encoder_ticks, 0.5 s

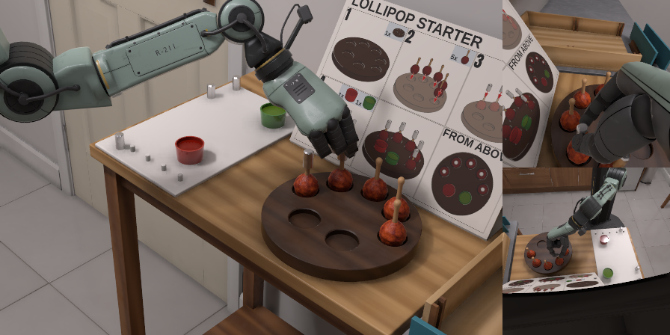R joints 52 35 73 -29 -74 82, 479 -646 945, 38 -27 -89, -58 -81 0, 2, tips 20 42 149, 21 74 150, 8 53 81, -13 50 71. Torso joints 660. Camera -548 -942 1602, 76 34 -56, 42 -91 2
2640,2451,2883,1713,1201,2985,2,20,42,149,21,74,150,8,53,81,-13,50,71,660

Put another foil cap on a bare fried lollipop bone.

2640,2450,2880,1713,1204,2987,0,19,42,149,21,73,150,8,53,80,-13,50,71,660
